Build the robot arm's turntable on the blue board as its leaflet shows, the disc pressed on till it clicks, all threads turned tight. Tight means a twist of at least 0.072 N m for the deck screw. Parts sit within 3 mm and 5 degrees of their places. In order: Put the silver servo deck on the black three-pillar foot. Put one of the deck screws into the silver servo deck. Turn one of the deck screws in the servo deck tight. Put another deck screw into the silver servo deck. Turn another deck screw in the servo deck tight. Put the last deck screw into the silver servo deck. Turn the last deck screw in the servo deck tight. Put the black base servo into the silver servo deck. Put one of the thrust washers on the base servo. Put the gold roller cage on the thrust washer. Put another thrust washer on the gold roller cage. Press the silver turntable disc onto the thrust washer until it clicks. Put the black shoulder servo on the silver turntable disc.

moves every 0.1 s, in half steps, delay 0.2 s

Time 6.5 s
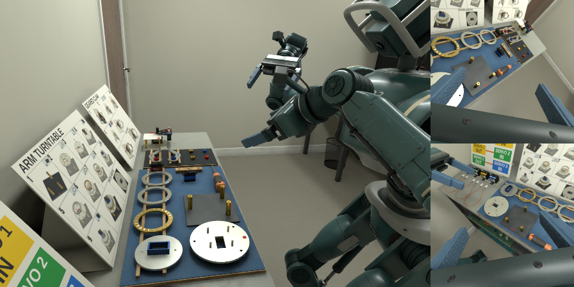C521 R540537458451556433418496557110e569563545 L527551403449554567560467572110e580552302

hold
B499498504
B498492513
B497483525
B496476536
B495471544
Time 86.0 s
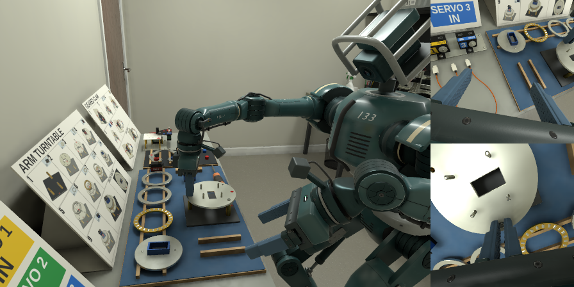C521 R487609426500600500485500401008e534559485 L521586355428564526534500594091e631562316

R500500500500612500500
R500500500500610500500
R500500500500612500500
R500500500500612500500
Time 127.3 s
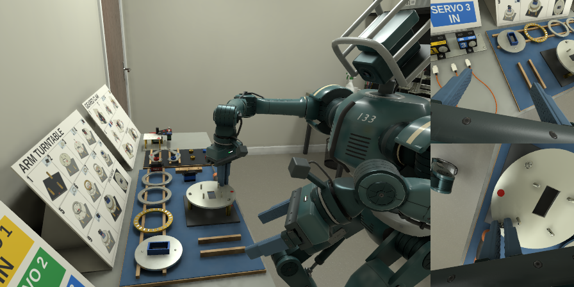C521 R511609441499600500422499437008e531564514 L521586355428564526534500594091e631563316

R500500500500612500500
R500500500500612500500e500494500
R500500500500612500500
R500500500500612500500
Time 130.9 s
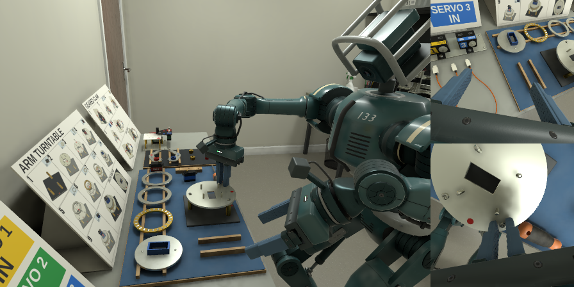C521 R511609442499600500409499541013e531564514 L521586355428564526534500594091e631563316

R500502500500390500500
R500500500500390500500
R500500500500388500500
R500500500500388500500
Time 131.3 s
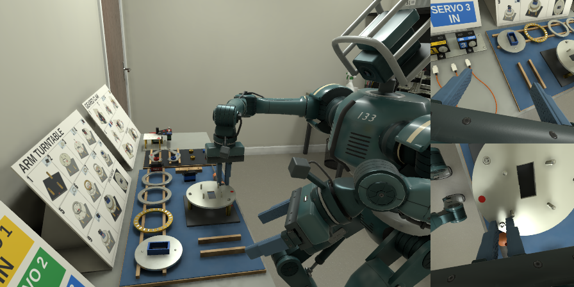C521 R511609442499600500408499460013e531563514 L521586355428564526534500594091e631563316

R500500500500388500500
R500500500500388500500
R500500500500390500500
R500500500500388500500
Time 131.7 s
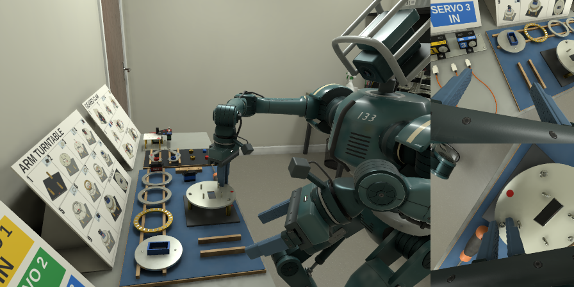C521 R511609442499600500459500409013e531563515 L521586355428564526534500594091e631563316

R500500500500388500500
R500500500500388500500
R500500500500390500500
R500500500500396500500
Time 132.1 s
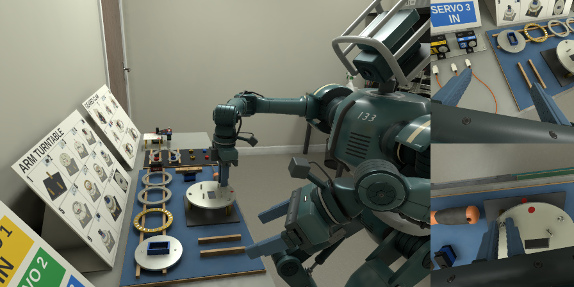C521 R511609442499600500549500413013e531563515 L521586355428564526534500594091e631563316

R500500500500434500500
hold
hold
R500500500500500500487
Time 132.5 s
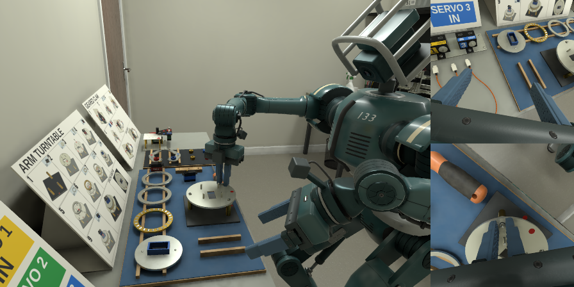C521 R511609442500600500590500456013e531563515 L521586355428564526534500594091e631563316

hold
hold
hold
R500500500500508500500
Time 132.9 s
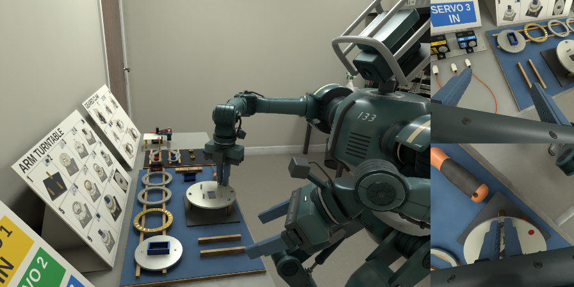C521 R511609442500600500590500456008e531563515 L521586355428564526534500594091e631563316

R500500500500546500500
R500500500500588500500
R500500500500608500500
R500500500500612500500
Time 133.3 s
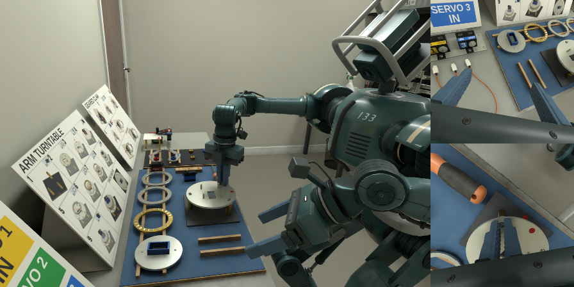C521 R511609442500600500577500437008e531563515 L521586355428564526534500594091e631563316

R500500500500612500500
R500500500500612500500
R500500500500612500500
R500500500500612500500
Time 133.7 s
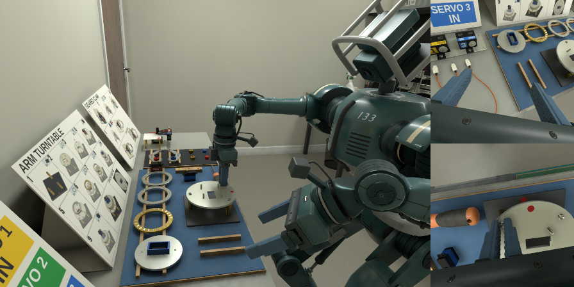C521 R511609442499600500505500400008e531563515 L521586355428564526534500594091e631563316

R500500500500612500500
R500500500500612500500
R500500500500612500500
R500500500500612500500
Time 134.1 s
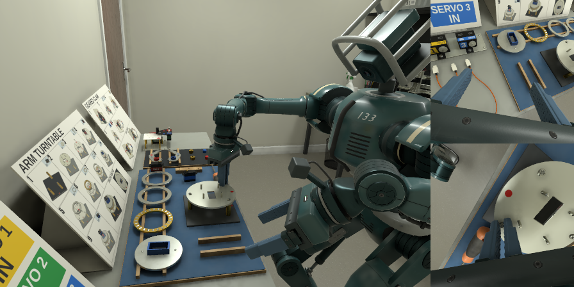C521 R511609441499600500429499429008e531564514 L521586355428564526534500594091e631563316

R500500500500612500500
R500500500500612500500
R500500500500614500500
R500500500500612500500e500498500
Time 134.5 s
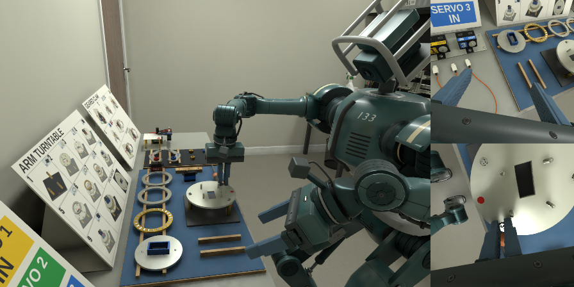C521 R511609441499600500400499494008e531564514 L521586355428564526534500594091e631563316

R500500500500612500500
R500500500500612500500
R500500500500614500500
R500500500500610500500
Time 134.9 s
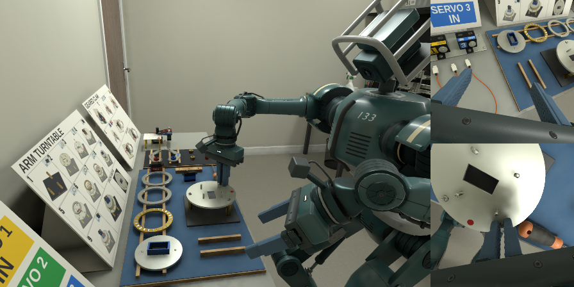C521 R511609441499600500436499577008e531564514 L521586355428564526534500594091e631562316

R502500500500596500500
R502500500500578500500
R500500500500558500500
R500500500500540500500
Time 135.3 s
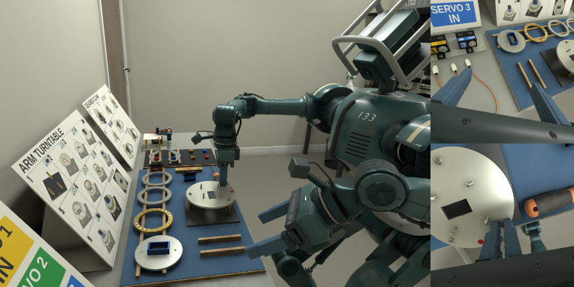C521 R511609442500600500500500600008e531565514 L521586355428564526534500594091e631562316

R500500500500526500500
R500500500500518500500
R500500500500510500500
hold
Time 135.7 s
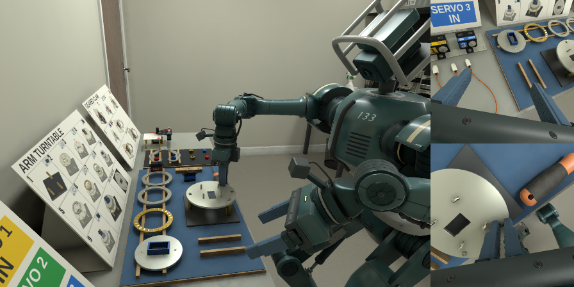C521 R511609441499600500532500595008e531565514 L521586355428564526534500594091e631562316

hold
R500500500500500500510
R500500500500500500505
hold
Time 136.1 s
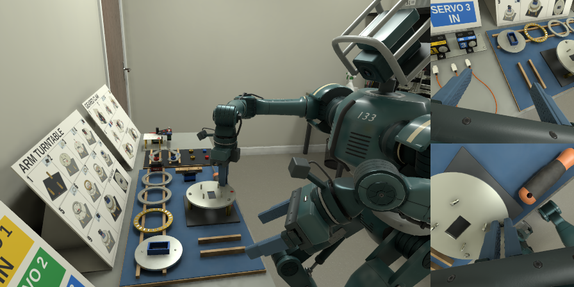C521 R511609441499600500536500593008e531565514 L521586355428564526534500594091e631562316

hold
R498492501
R495478503500500502500
R482470512500496506500
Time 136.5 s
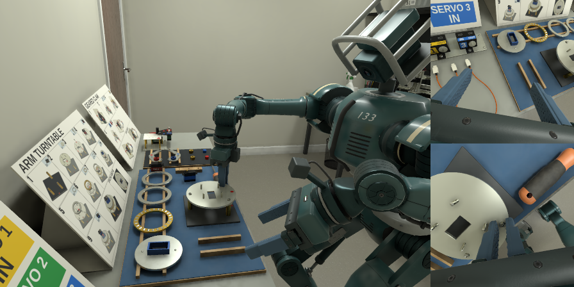C521 R511609442499600500536500593013e531565514 L521586355428564526534500594091e631562316

R464470526502492515500
R446482540503490521516
R431498550503486528500
R422506556504482532500
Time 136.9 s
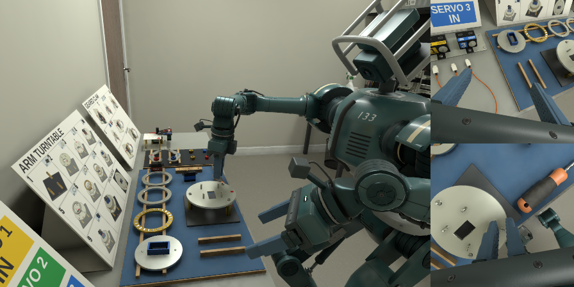C521 R505603445492600501533502595013e531562516 L521586355428564526534500594091e631562316

R419508558504482532500
R422506556504484532500
R422508556504484534500
R421506558504482534500
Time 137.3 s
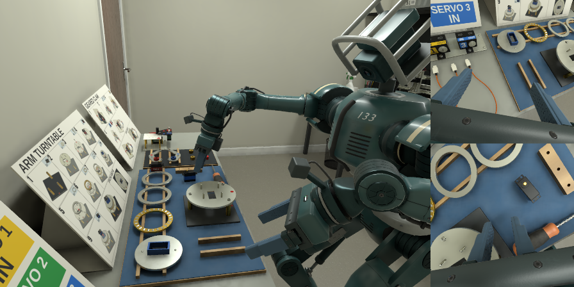C521 R486604459467594501518506598029e534561528 L521586355428564526534500594091e631562316

R421506558504482534500e518504550
R422504556504482534500
R422504556504484532500
R422504556504484532500
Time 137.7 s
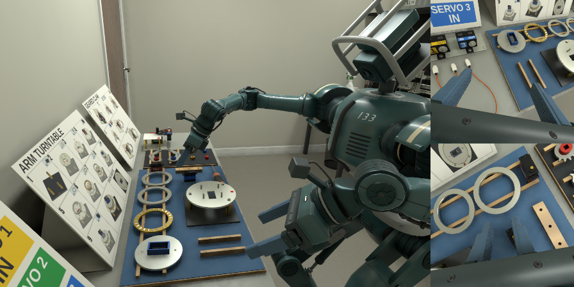C521 R469605471444583497503506600029e537563539 L521586355428564526534500594091e631563316

R424504555504482532500
R432504549503484530500
R446502540502488525500
R464502526500492516500
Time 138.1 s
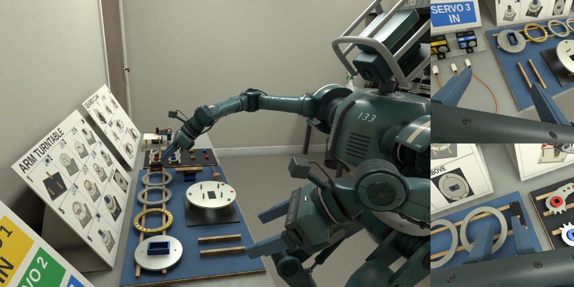C521 R454606481429570492491503600029e540565544 L521586355428564526534500594091e631563316

R484500513
hold
hold
hold
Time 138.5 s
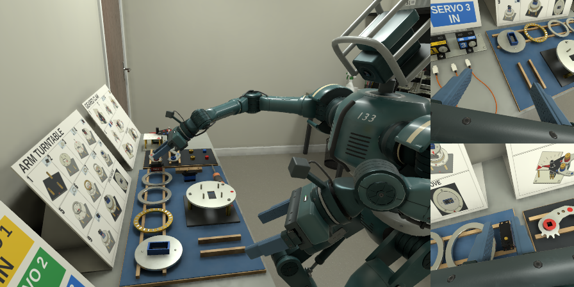C521 R448606486423563488486502599029e542568547 L521586355428564526534500594091e631563316

R500510500
R499520498
R499526498
R500526500
R500524500500502500500
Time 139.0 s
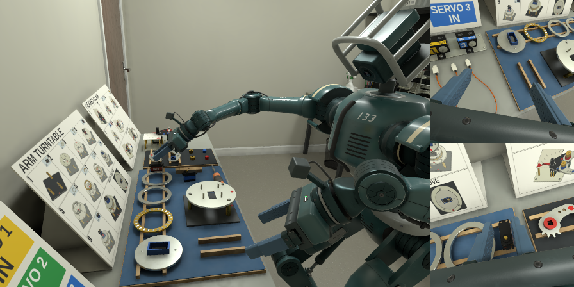C521 R447609485423563488486502599029e542569547 L521586355428564526534500594091e631563316

R500518500
R500510500
hold
hold
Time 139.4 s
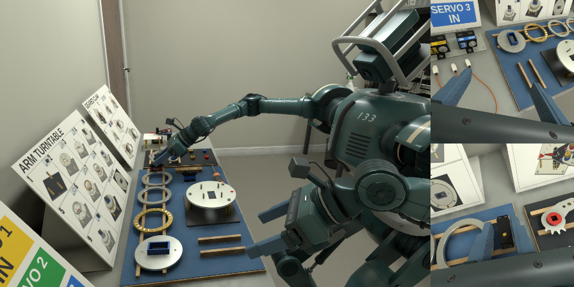C521 R447613485423563489487502599029e542571546 L521586355428564526534500594091e631563316

R500500500500500500471
hold
hold
hold
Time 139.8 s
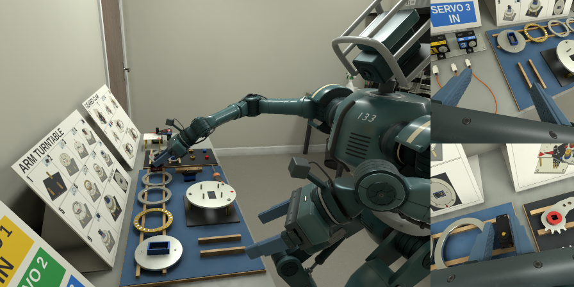C521 R447613486423563489487502599020e542571546 L521586355428564526534500594091e631563316

R500498500e501492502
R500486498500496500500e501484504
R500466498500492500500
R501440496500486500500
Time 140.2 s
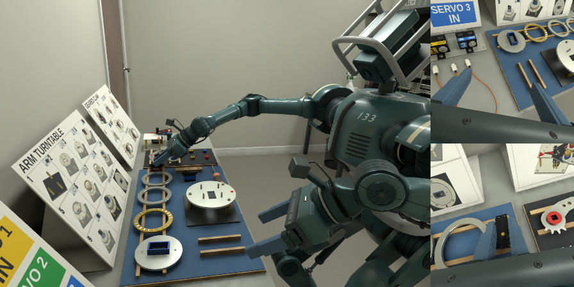C521 R447613485423563489487502599019e542570547 L521586355428564526534500594091e631563316

R501424494500478500500
R507422487500470500500
R514434477500464500500
R526456461500462502500
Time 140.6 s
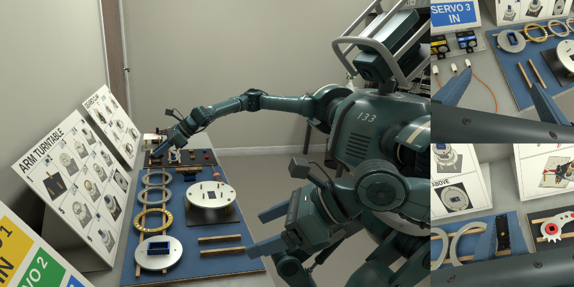C521 R448602485425563481477501597019e543565549 L521586355428564526534500594091e631563316

R538478450500462502500
R545494444500462500500
R548498442500462500500
R550500441498462500500
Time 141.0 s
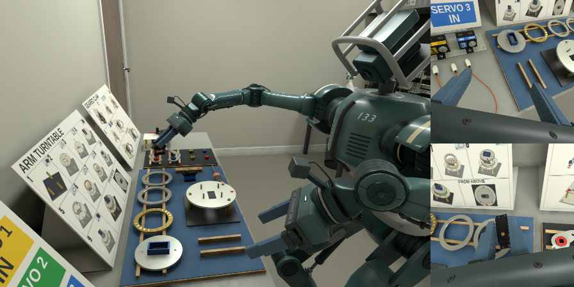C521 R453592477432562461451501587019e545562552 L521586355428564526534500594091e631563316

R550500441500462500500e497498497
R550500441500462500500
R550500441500462500500
R552502443500464500500
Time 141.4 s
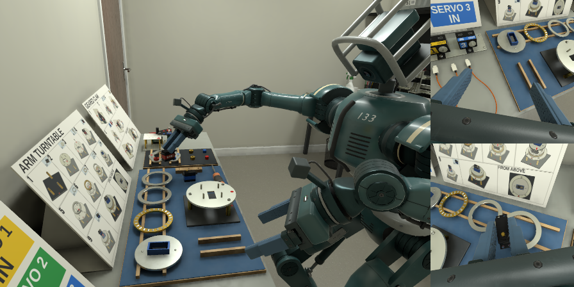C521 R466592463448562442426501567019e545562551 L521586355428564526534500594091e631563316

R552500443500464500500
R551500445500462500500
R549498445500462500500
R551500445500462498500
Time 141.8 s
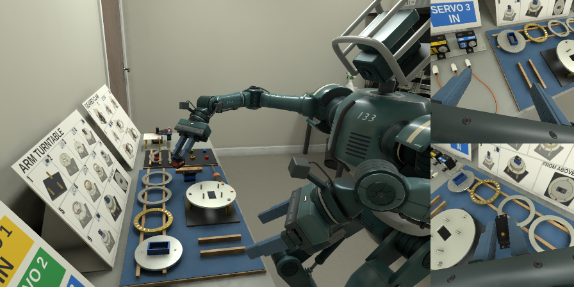C521 R476592452463563431412500547019e543564549 L521586355428564526534500594091e631563316

R552500443500462500500
R551500445500464500500
R551500445500464500500
R551500447498462500500
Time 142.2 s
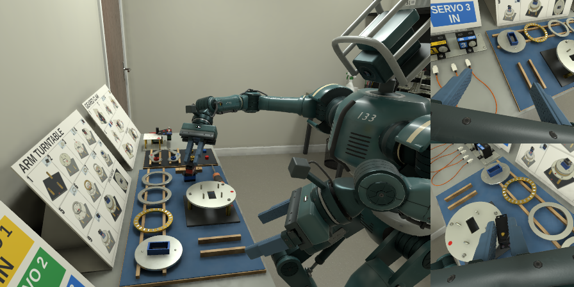C521 R487592440485563424402501520019e540567543 L521586355428564526534500594091e631563316

R550504451500464500500
R541512459500470500500
R531520469500480500500
R517526482500488500500
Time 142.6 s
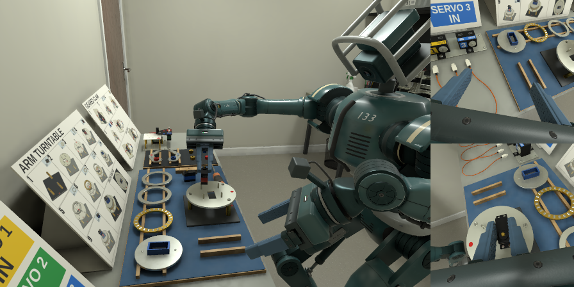C521 R498592429506563422400501492019e536570534 L521586355428564526534500594091e631563316

R508526494
R502518500
hold
hold
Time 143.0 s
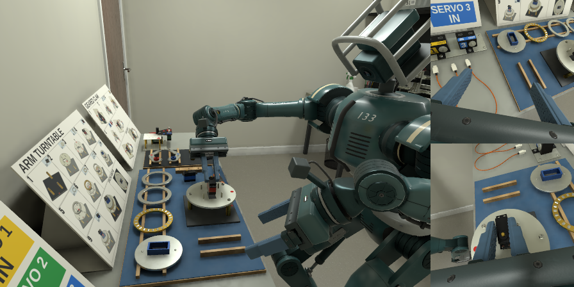C521 R503597424514563424402501482019e535573530 L521586355428564526534500594091e631563316

hold
R500502500
R500506502
R500510502500502500500
R500510500
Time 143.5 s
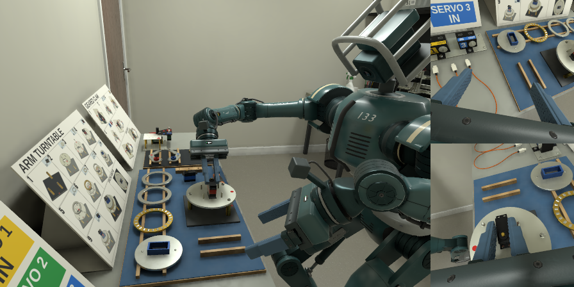C521 R503598424514563424402500482019e535573530 L521586355428564526534500594091e631563316

R500510500
R500510500
R498508500
R498506500
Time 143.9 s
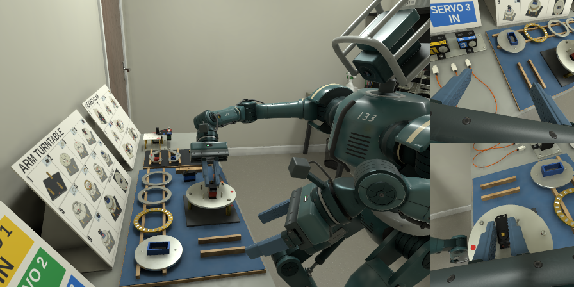C521 R503601424514563423402501483019e535574531 L521586355428564526534500594091e631563316

hold
hold
hold
R500508500
